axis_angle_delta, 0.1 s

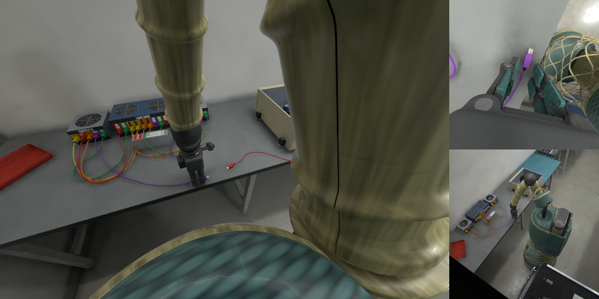R 458 -88 31, -1 0 -100, -99 10 1, 29. Base. Head -27 46. Camera 122 -36 526, 61 -31 -72, -45 -89 0

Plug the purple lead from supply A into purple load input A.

position: 0.1 0.0 -0.6; rotation: 0.14 -0.61 -0.78 0.2
base: 0.0 0.0 0.0
head: 0.2 0.0
